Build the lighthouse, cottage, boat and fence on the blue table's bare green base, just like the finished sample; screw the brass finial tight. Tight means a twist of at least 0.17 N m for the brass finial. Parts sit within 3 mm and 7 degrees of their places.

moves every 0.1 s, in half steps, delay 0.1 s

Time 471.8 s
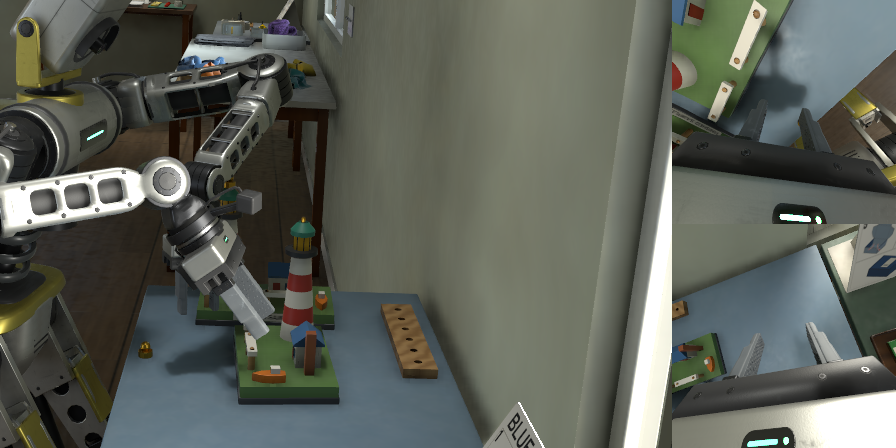C516 R485624551562579498497500400059e384589526 L449660650500600500414500449045e472572710

L430550527499468501500
L437550525499468501500
L448544520500474500500
L464532515501482501500
L479518510501490501500
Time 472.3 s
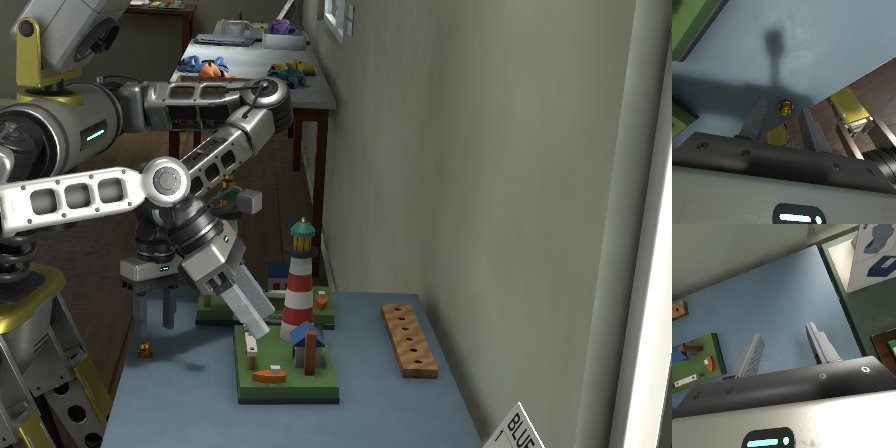C516 R485624552562579498497500400059e384589526 L431673657500600499431500427045e473583704

L490508504500496500500
hold
hold
L500500500
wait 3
L500516500
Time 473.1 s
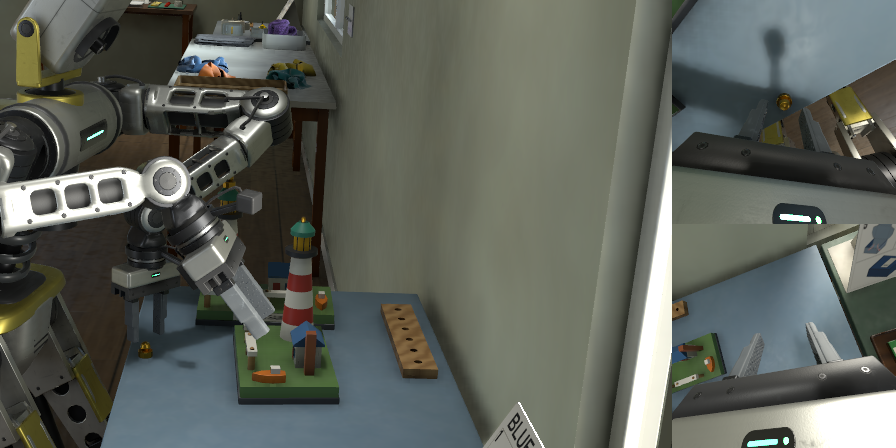C516 R485624552562579498497500400059e384589526 L428676658500600500435500424045e473586703

L500534500e500520489
L499538499
L500534500
L499520501
L500506500
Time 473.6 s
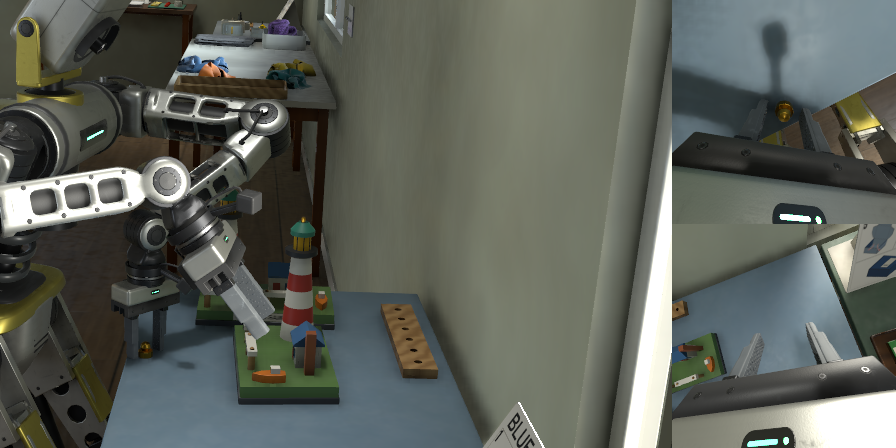C516 R485624551562579498497500400059e384589526 L428684658500600500435500424045e473591701

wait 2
L500500500500498500460
L500500500500498500460
L500500500500500500476
hold
L500490500500498500500
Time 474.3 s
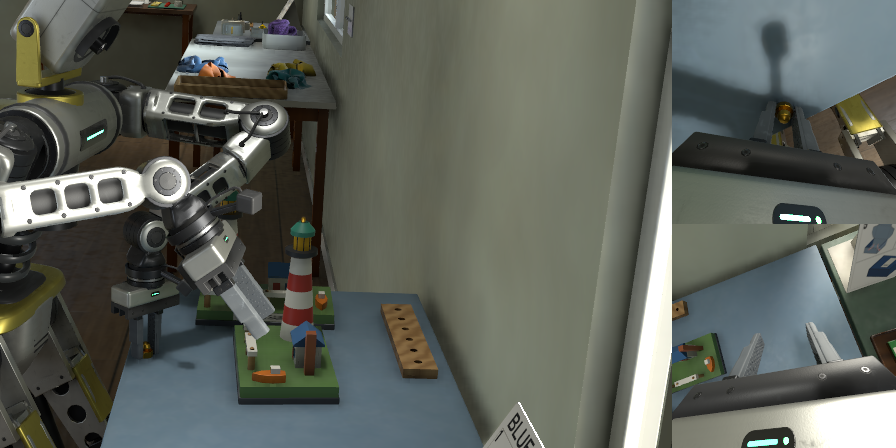C516 R485624551562579498497500400059e384589526 L428684658500600500435500424024e473592701

L501474501500494500500
L507454501500488500500
L516436504500478500500e501448525
L526426505500470500500e501440542
L534422508500468500500e497442555
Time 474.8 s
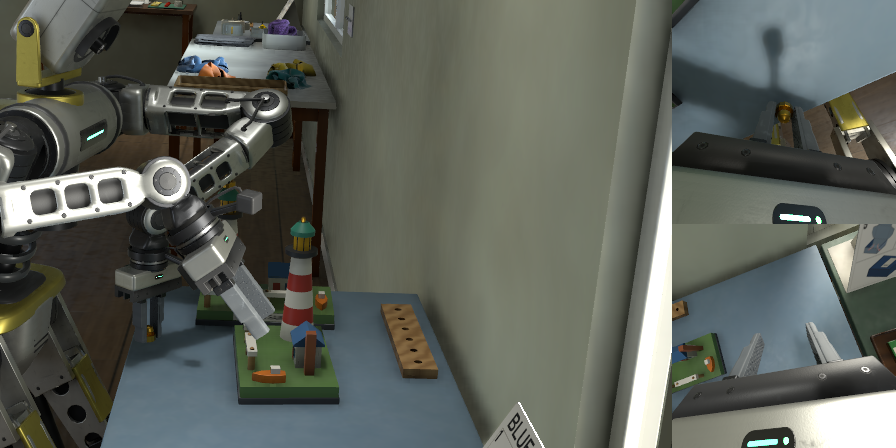C516 R485624551562579498497500400059e384589526 L429677659500600500441500419024e473585705

L541422509501466501500e491442558
L545422510501466501500
L548422510500466500500
L550424512500466500500
L553426512500466500500
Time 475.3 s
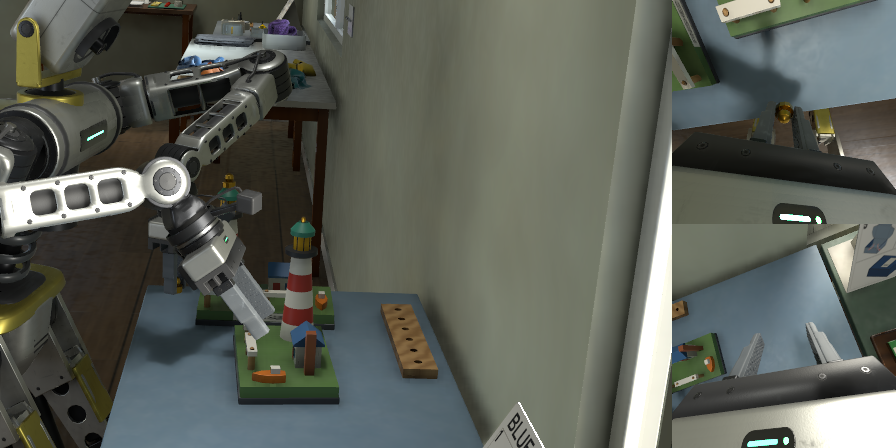C516 R485624551562579498497500400059e384589526 L440655661500600500469500405024e470570721

L553426512500466500500
L553426512501466499500
L555426511501466499500
L558428511500466500500
L561432514500466500500e478472523
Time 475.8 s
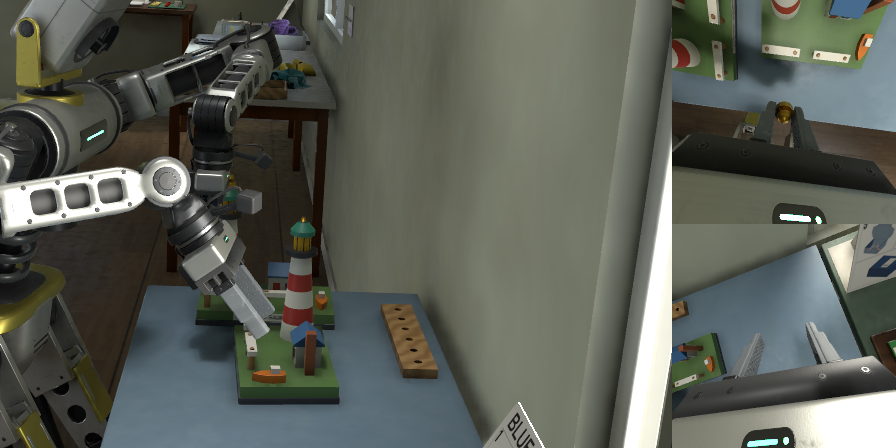C516 R485624551562579498497500400059e384589526 L456632664500600500505500400024e464560734

L565434516500466500500
L570438517500466500500
L575450517500466500500
L582464518501466499500
L584488519501466499500
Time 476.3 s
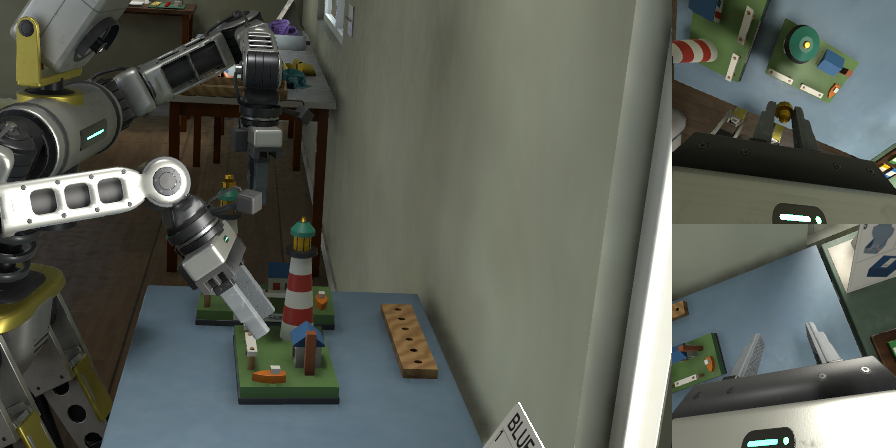C516 R485624552562579498497500400059e384589526 L474615668500600499537499407024e460555739

L580516518500468500500
L558534514500474500500
L531536508501482499500
L511528503
L503514500500498500500
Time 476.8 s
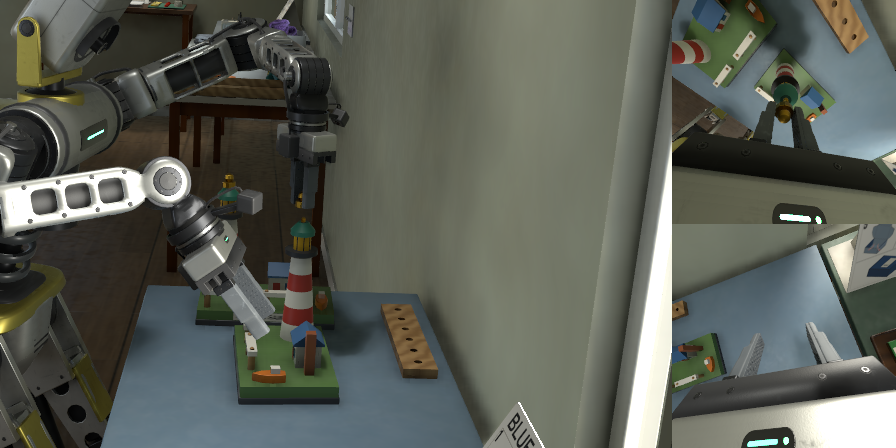C516 R485624552562579498497500400059e384589526 L492619672500600500560500420024e462559738

L500504500500498500500
hold
hold
hold
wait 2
L500506500
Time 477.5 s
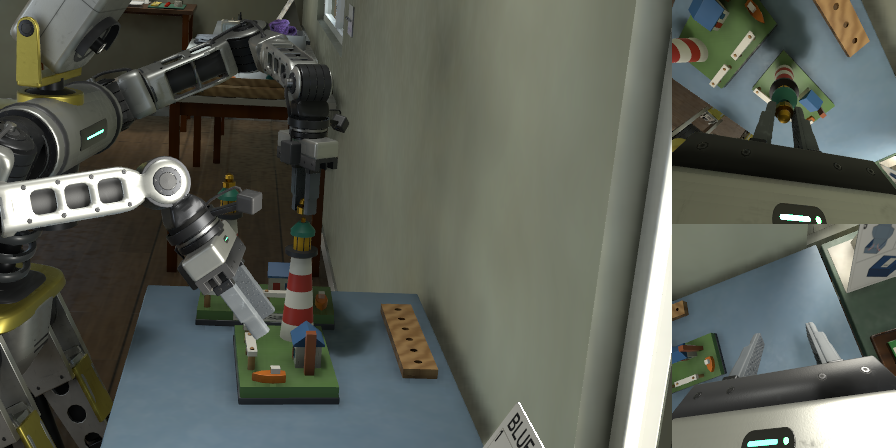C516 R485624551562579498497500400059e384589526 L492620672500600500561500421024e462559738

L499514499
L499516499
L500514500
L500508500
hold
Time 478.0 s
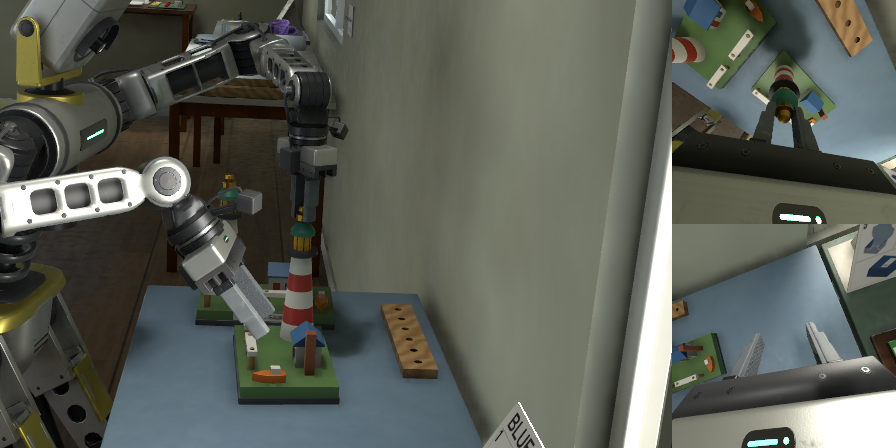C516 R485624551562579498497500400059e384589526 L492623672500600500561500421024e463561738

hold
L500502500500544500500e500502503
L500502500500588500500
L500502500500604500500
L500502500500604500500
L500502500500604500500
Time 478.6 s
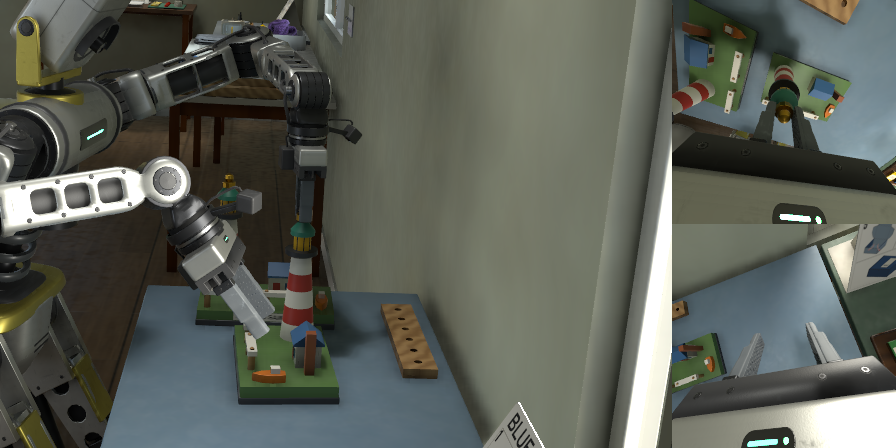C516 R485624552562579498497500400059e384589526 L492623672500600500513500401024e464563738

L500502500500602500500e503512503
L500502500500602500500
L500502500500604500500
L500502500500604500500
L500502500500604500500
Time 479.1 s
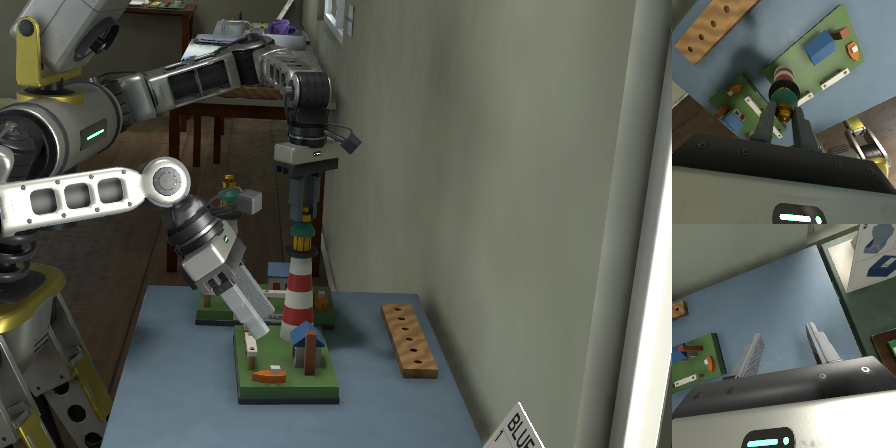C516 R485624551562579498497500400059e384589526 L492623672500600500432500427024e465567739

L499502499500604500500e501508501
L499502499500604500500
L499502499500604500500
L499502499500604500500
L499502499500604500500
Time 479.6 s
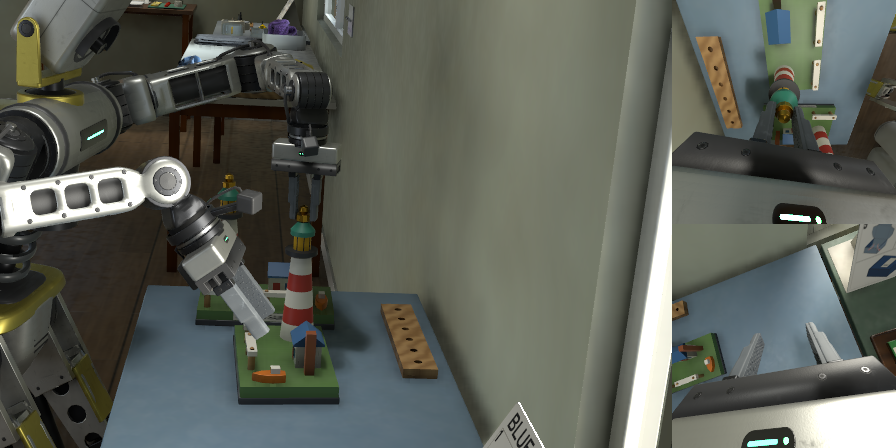C516 R485624552562579498497500400059e384589526 L492623672500600500401500516024e466570739

L499502499500604500500e501508501
L499502499500604500500
L499502499500604500500
L499502499499604501500
L497502500500604500500e501508501
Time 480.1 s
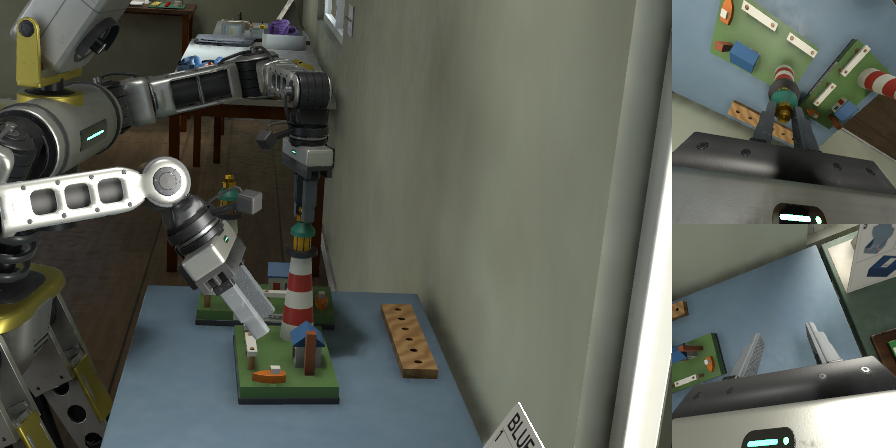C516 R485624552562579498497500400059e384589526 L492624672500600500468500595024e466573739

L497502500500604500500
L497502500500604500500
L497502500501602501500
L497502500501596501500
L497502500500560500500e500500500
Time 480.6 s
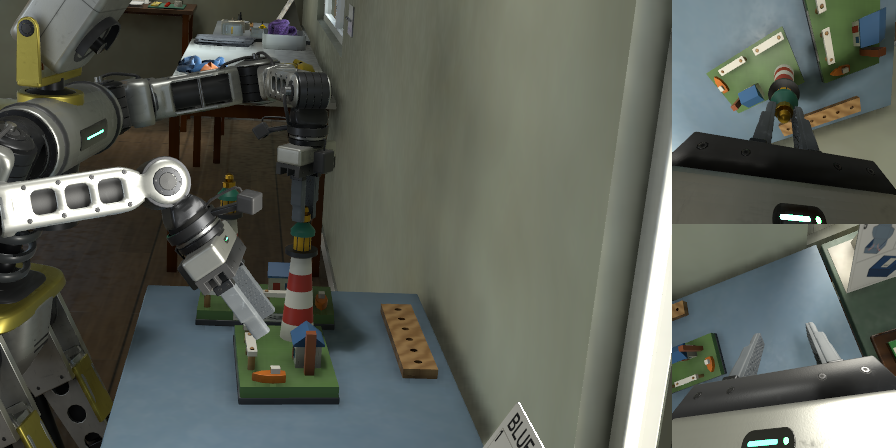C516 R485624551562579498497500400059e384589526 L492624672500600500561500579024e467576739

L499502501500522500500
hold
hold
L499502501501498501514
hold
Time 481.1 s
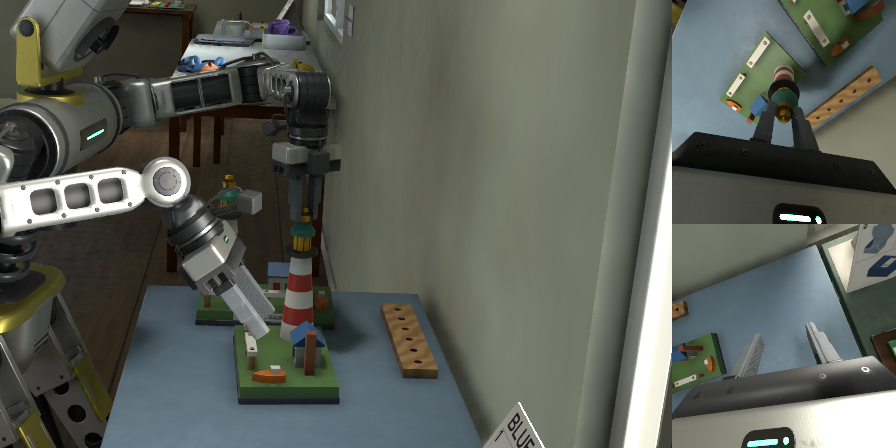C516 R485624551562579498497500400059e384589526 L492624672501600500580500560024e467576740

hold
hold
L500500500500492500500
L500500500500456500500
L500500500500416500500
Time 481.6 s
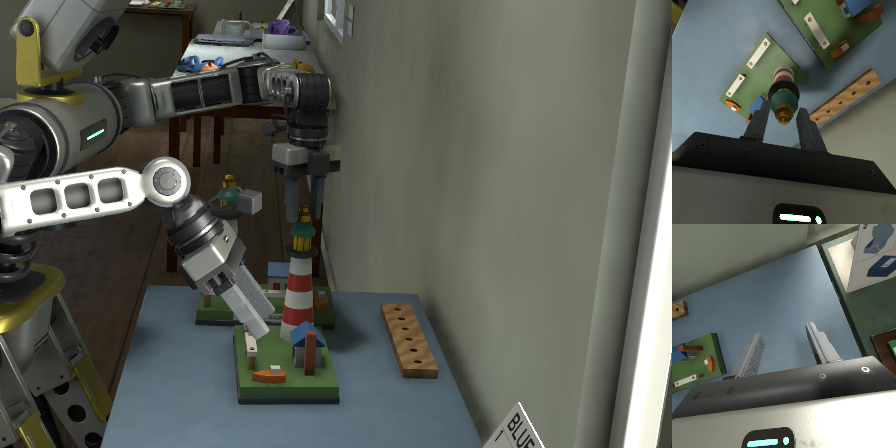C516 R485624551562579498497500400059e384589526 L492624672500600500578500562038e467576739

L500500500500398500500
L500500500500396500500
L500500500500394500500e497486500
L501500499500394500500
L500500500500394500500
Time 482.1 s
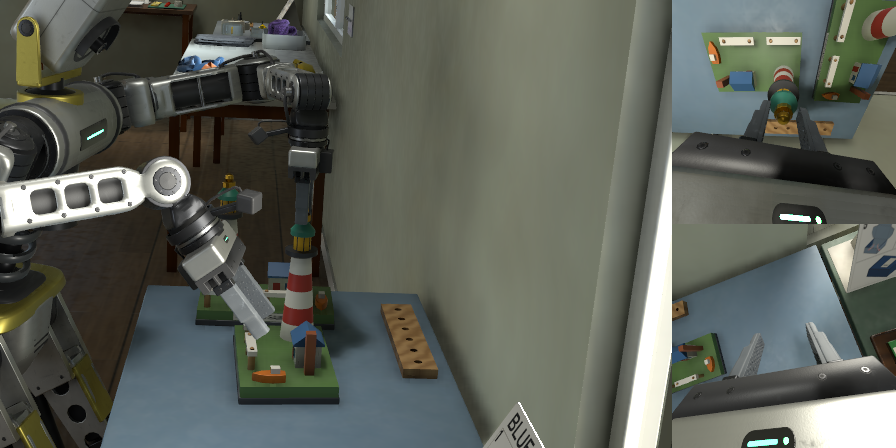C516 R485624551562579498497500400059e384589526 L492624672500600500500500600038e466574739

L500500500499394499500
L500498500499396499500e496486502
L500500500500396500500
L499500499499394501500
L500500500500394500500
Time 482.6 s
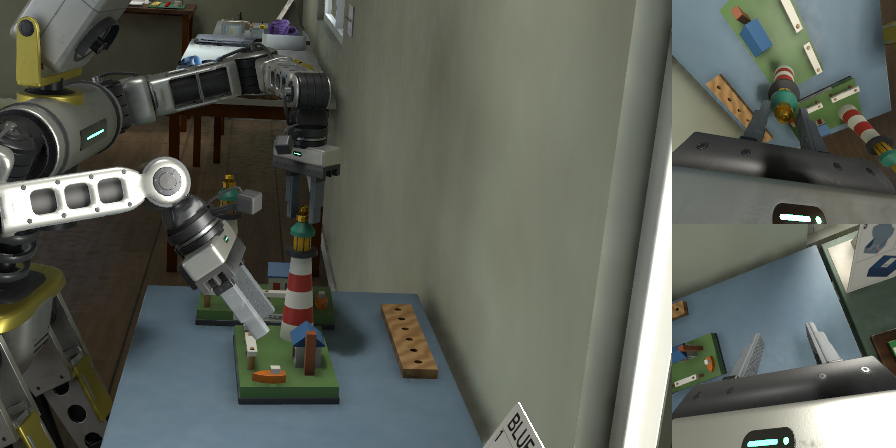C516 R485624551562579498497500400059e384589526 L492624672500600500416500554038e466571740

L500500500500394500500e497486497
L500500500500396500500
L500500500500396500500
L500500500500394500500
L500500500500394500500e496484499
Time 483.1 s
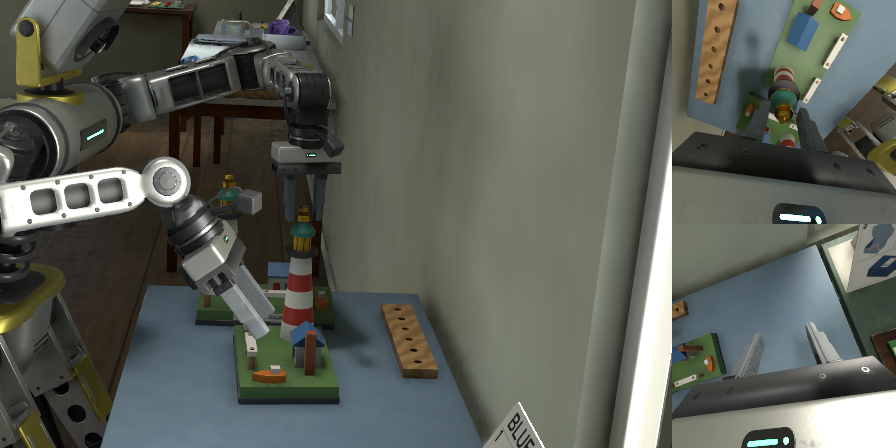C516 R485624551562579498497500400059e384589526 L492624672500600500409500458038e465568739

L500500500500396500500
L500500500500396500500
L500500500500394500500
L500500500500394500500e494482497
L500500500500394500500
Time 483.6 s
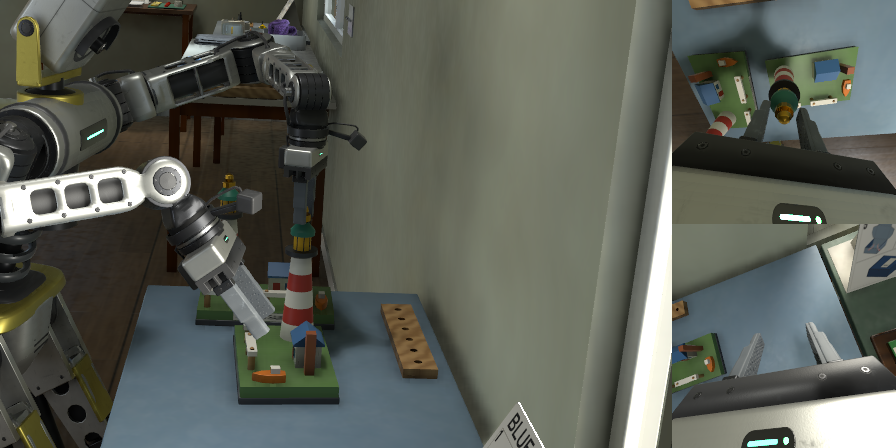C516 R485624552562579498497500400059e384589526 L492624672500600500487500401038e464565739

L500498500500394500500
L500500500500396500500
L500500500500396500500e494480494
L500500500500394500500
L500500500500394500500
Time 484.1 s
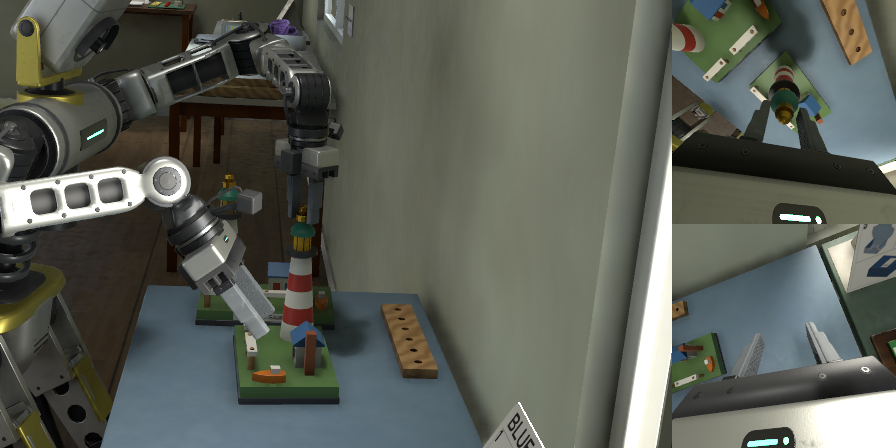C516 R485624552562579498497500400059e384589526 L492624672500600500569500428038e463560738

L500500500500402500500
L501500499500440500500
L500500500500478500500
hold
hold
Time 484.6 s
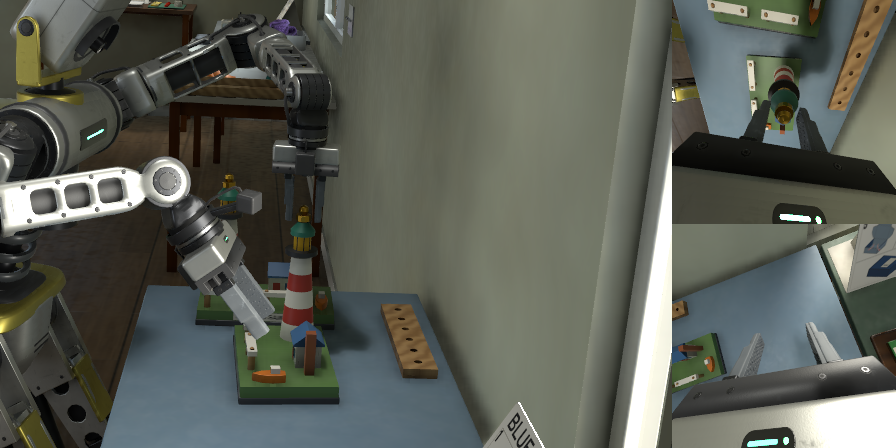C516 R485624551562579498497500400059e384589526 L492624672500600500600500497038e462557736

L500500500500502500462
hold
hold
hold
L500500500500508500500
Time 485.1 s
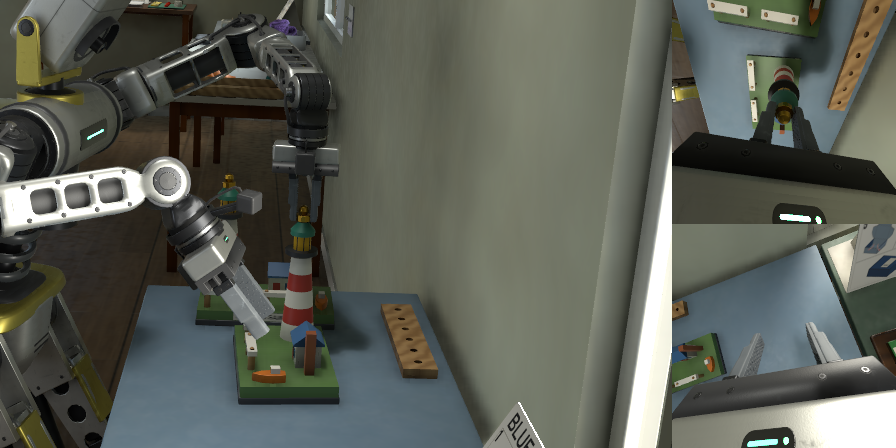C516 R485624551562579498497500400059e384589526 L492624672500600500600500497024e462557736

L500500500500544500500
L500500500500584500500
L500500500500602500500e503512506
L500500500500604500500
L500500500500604500500
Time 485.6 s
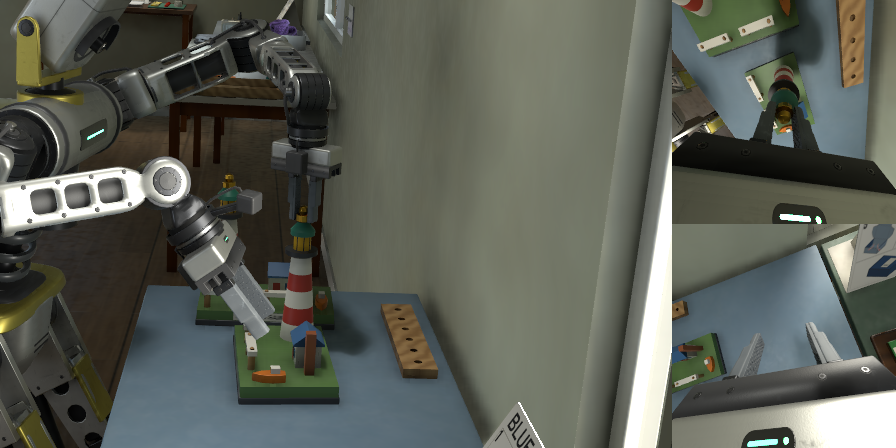C516 R485624551562579498497500400059e384589526 L492624672500600500590500455023e462559737

L500500500500604500500
L500500500500606500500
L500500500500606500500
L500500500500606500500e503510503
L500500500500604500500
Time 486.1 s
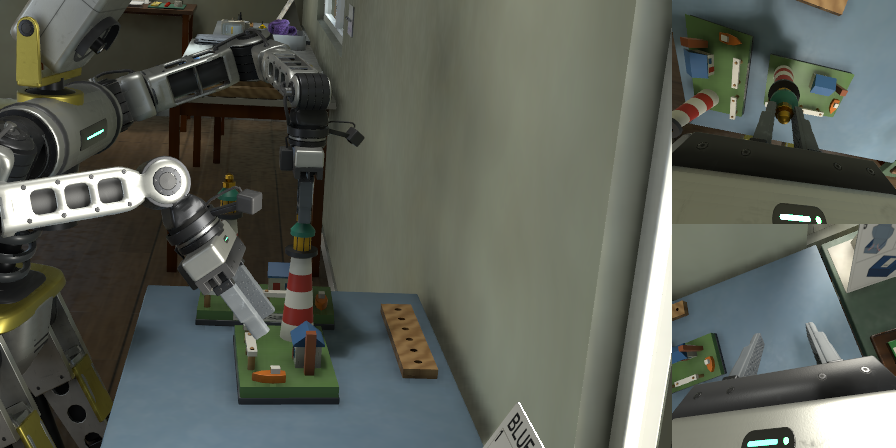C516 R485624551562579498497500400059e384589526 L492624672500600500501500400023e464564739

L500500500500604500500
L500500500500606500500
L500500500500606500500
L500500500500604500500
L500500500500604500500e500506503
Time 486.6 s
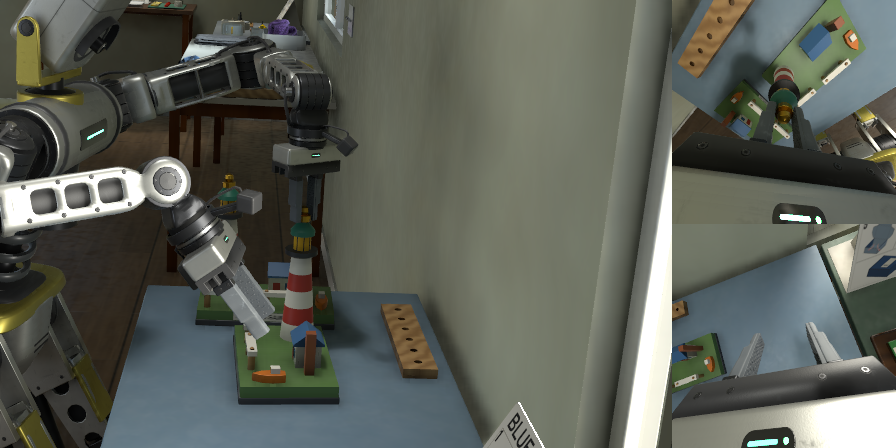C516 R485624552562579498497500400059e384589526 L492624672500600500417500445023e465568739

L500500500500606500500
L500500500500606500500
L500500500500604500500
L500500500500604500500
L500500500499606499500e501508501
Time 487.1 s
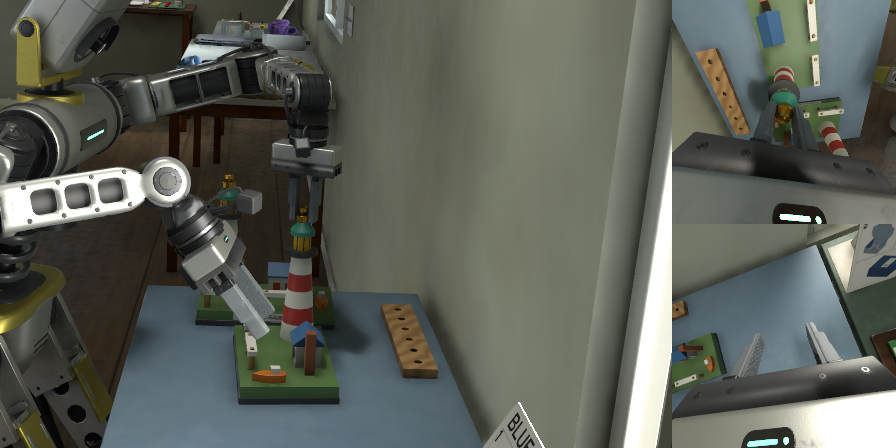C516 R485624551562579498497500400059e384589526 L492624672500600500405500530023e466571739

L500500500499606499500
L500500500500604500500
L500500500500604500500
L500500500500606500500
L500500500500606500500e501504499
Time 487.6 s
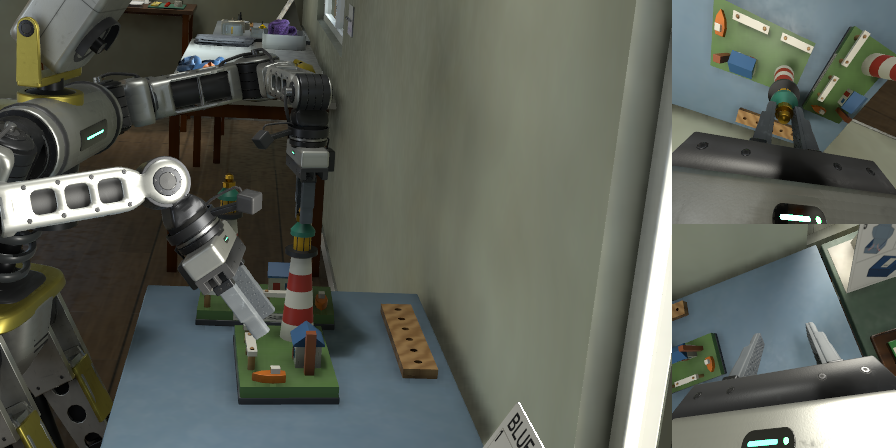C516 R485624551562579498497500400059e384589526 L492624672500600500483500599023e466574739

L500500500500606500500
L500500500500604500500
L500500500500598500500
L500500500500562500500
hold
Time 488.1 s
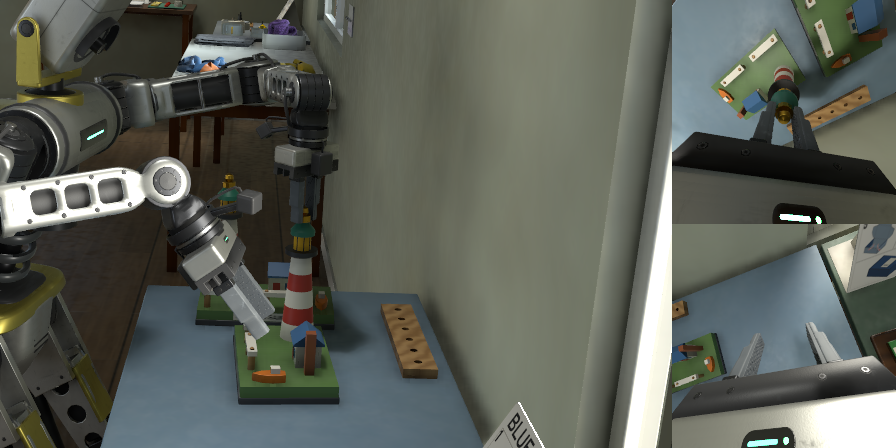C516 R485624551562579498497500400059e384589526 L492624672500600500573500569023e467576739

hold
hold
L500500500500500500514
hold
hold
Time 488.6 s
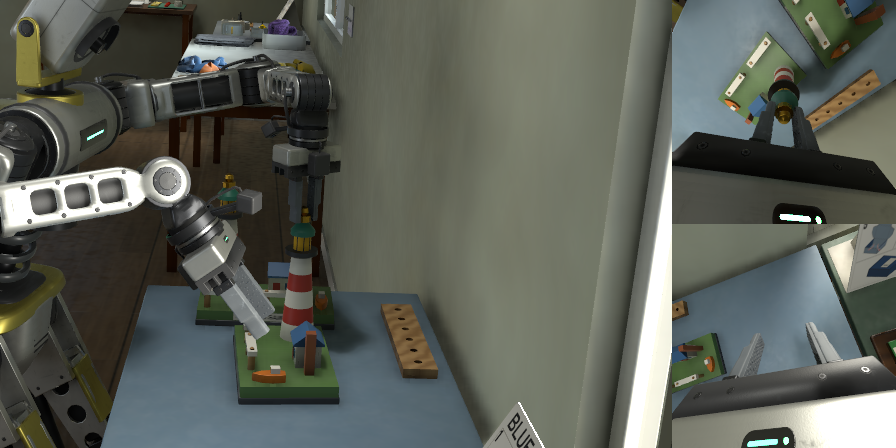C516 R485624551562579498497500400059e384589526 L492624672500600500579500562025e467577739

hold
L500500500500476500500
L500500500500434500500e497490503
L500500500500406500500
L500500500500396500500
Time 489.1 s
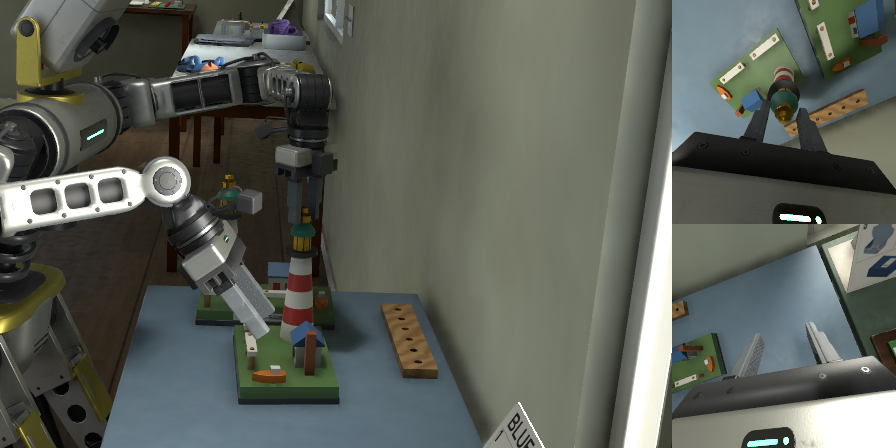C516 R485624552562579498497500400059e384589526 L492624672500600500555500584037e467576739

L500500500500394500500
L500500500500394500500e497488500
L499500499500396500500
L500500500500396500500
L500500500500396500500
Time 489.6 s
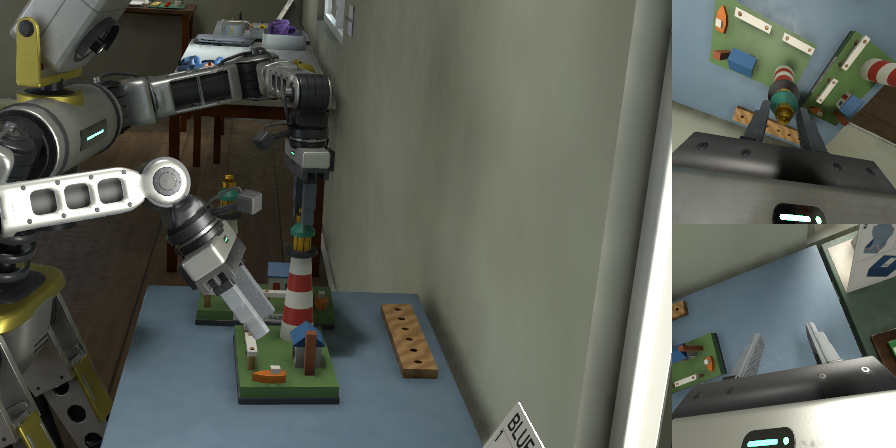C516 R485624551562579498497500400059e384589526 L492624672500600500460500591037e466573739

L500500500500394500500e496486502
L500500500499394499500
L500500500499396499500
L500500500500396500500
L500500500500396500500
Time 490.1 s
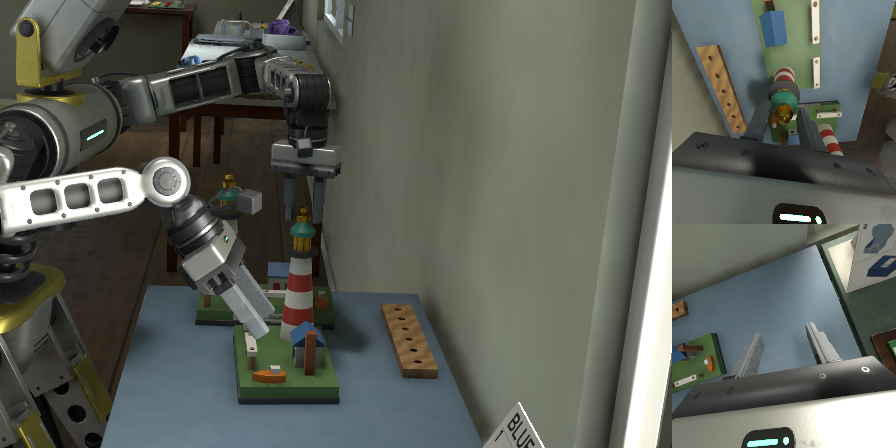C516 R485624551562579498497500400059e384589526 L492624672500600500401500516037e466571740

L500500500500396500500e496484499
L500500500499394501500
L500500500499394501500
L500500500500396500500
L500498500500396500500
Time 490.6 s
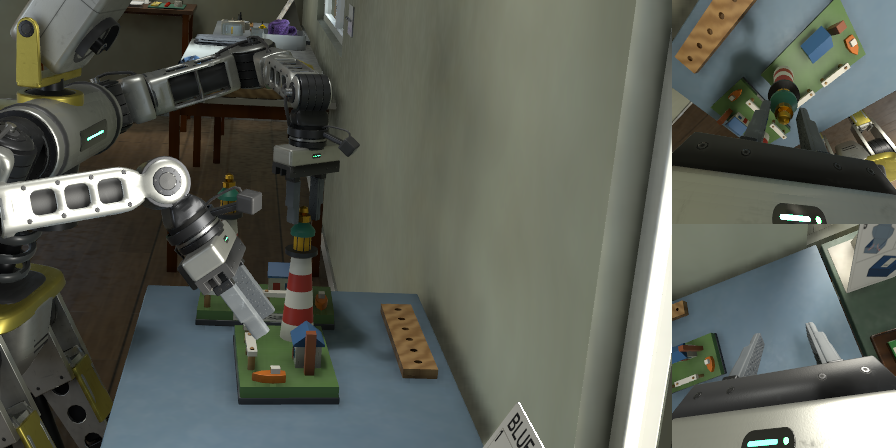C516 R485624552562579498497500400059e384589526 L492624672500600499433499426037e465568739

L500500500500396500500e496480496
L500500500500394500500
L499500499500394500500
L500500500501396501500
L500500500500396500500
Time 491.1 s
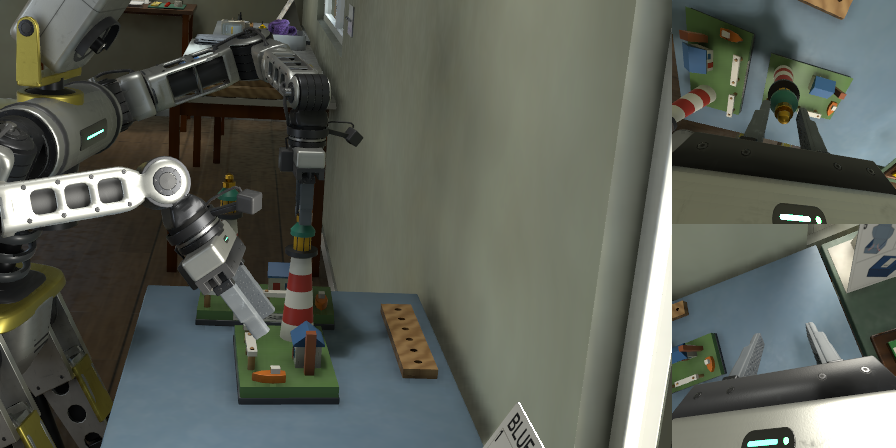C516 R485624552562579498497500400059e384589526 L492624672500600500526500404037e464563739

L500500500500396500500e493480496
L500500500500396500500
L500500500500394500500
L500500500500394500500
L500500500500420500500
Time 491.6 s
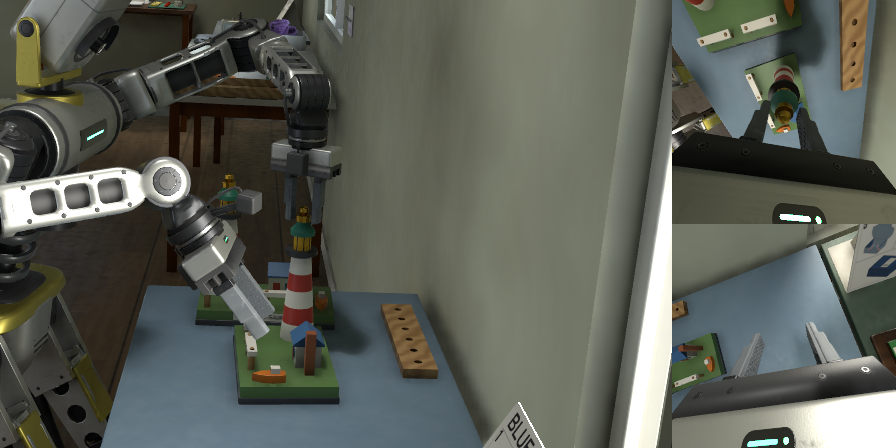C516 R485624551562579498497500400059e384589526 L492624672500600500595500470037e462559737

L500498500500462500500
hold
hold
L500500500500500500463
hold
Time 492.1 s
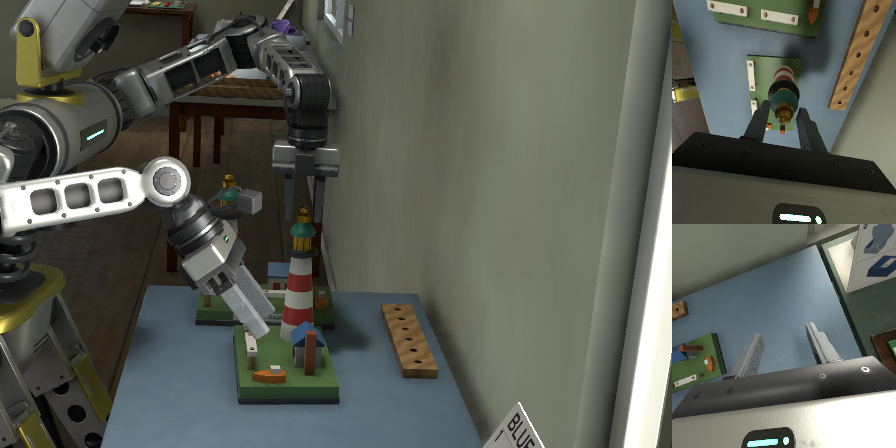C516 R485624551562579498497500400059e384589526 L492624672500600500600500496037e462557737

hold
hold
L500500500499508501500
L500500500500544500500
L500500500500584500500
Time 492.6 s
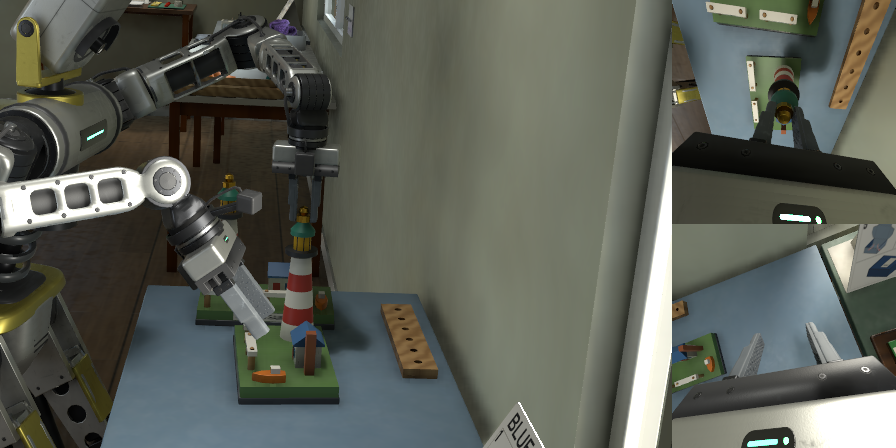C516 R485624551562579498497500400059e384589526 L492624672500600500599500490024e462557737

L500500500500602500500e504514504
L500500500500604500500
L500500500500604500500
L500500500500606500500
L500500500500606500500
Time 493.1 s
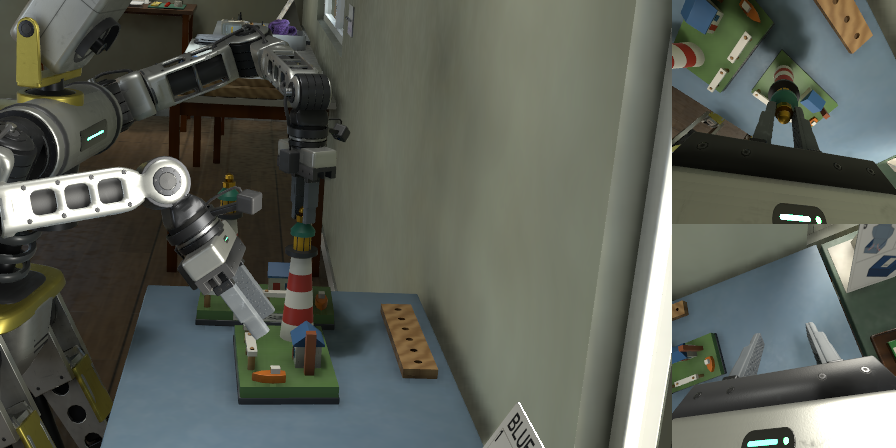C516 R485624552562579498497500400059e384589526 L492624672500600500549500413024e463562738

L500500500500604500500e503510503
L500500500500604500500
L500500500500606500500
L500500500500606500500
L500500500500604500500
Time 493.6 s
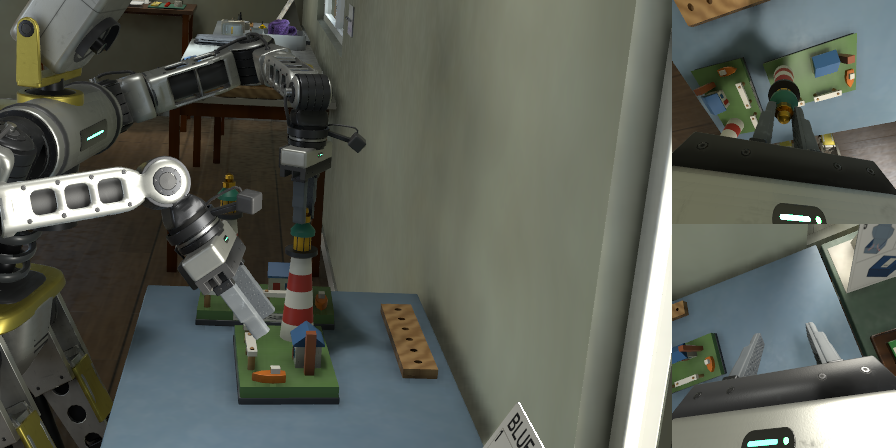C516 R485624552562579498497500400059e384589526 L492624672500600500453500412024e464566739

L500500500500604500500e503508500
L500500500500604500500
L500500500500606500500
L500500500500606500500
L500500500499604499500
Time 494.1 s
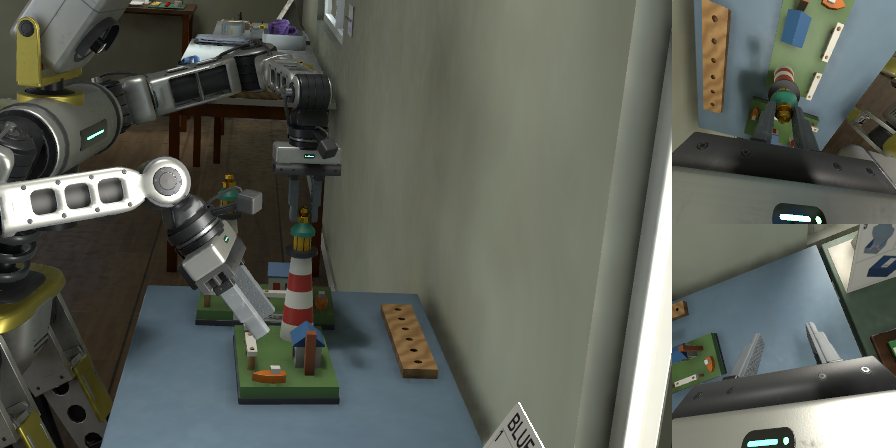C516 R485624552562579498497500400059e384589526 L492624672500600500400500491024e465569739

L500500500500604500500e501508501
L500500500500606500500
L500500500500606500500
L500500500500604500500
L500500500500604500500e501508501
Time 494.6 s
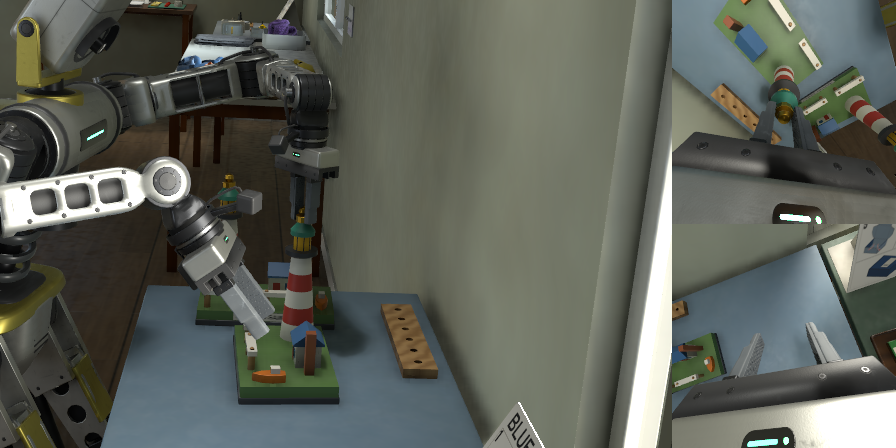C516 R485624551562579498497500400059e384589526 L492624672500600500439500579024e466573739

L500500500500604500500
L500500500500606500500
L500500500500606500500
L500500500500604500500e501504499
L500500500500604500500
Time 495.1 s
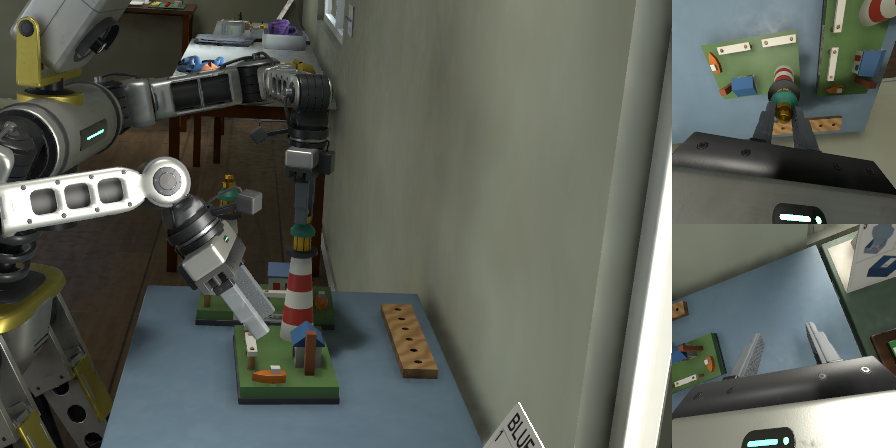C516 R485624551562579498497500400059e384589526 L492624672500600500533500595024e467576739

L500500500500598500500
L500500500500562500500
hold
hold
hold
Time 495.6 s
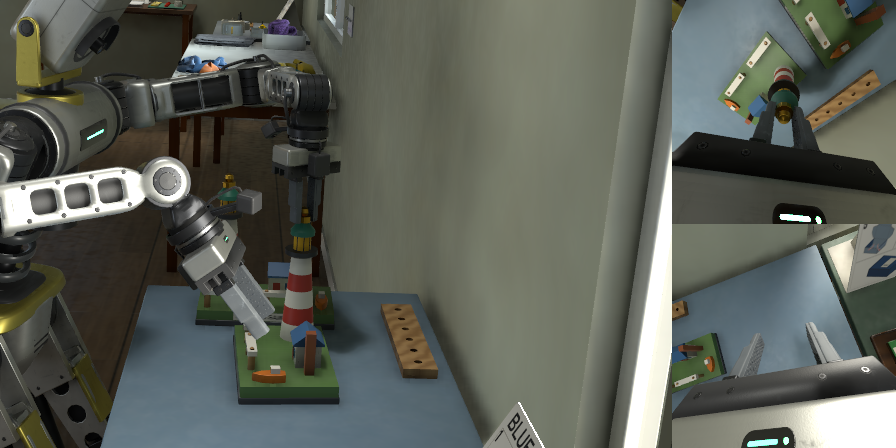C516 R485624551562579498497500400059e384589526 L492624672500600500578500562024e467577739

L500500500500500500514
hold
hold
hold
L500500500500476500500
L500500500500434500500
